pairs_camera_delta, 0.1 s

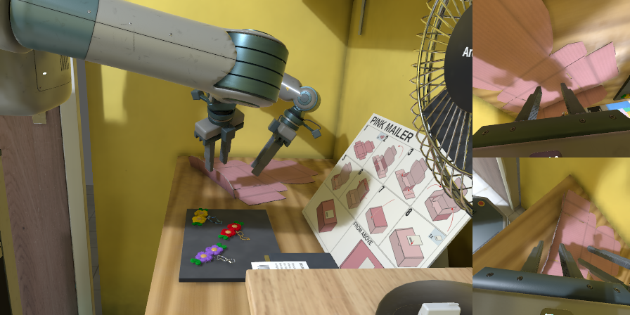R -56 14 1078, -10 69 72, 76 -41 50, 40. L 62 33 1176, -57 79 25, -1 29 -96, 50. Base. Camera 416, 5 -95 -30

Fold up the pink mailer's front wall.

R: position x=+3 y=+0 z=+1 rotation rx=+1.0 ry=+6.7 rz=+6.3 | L: position x=+1 y=+4 z=+3 rotation rx=+0.0 ry=+0.0 rz=+0.2
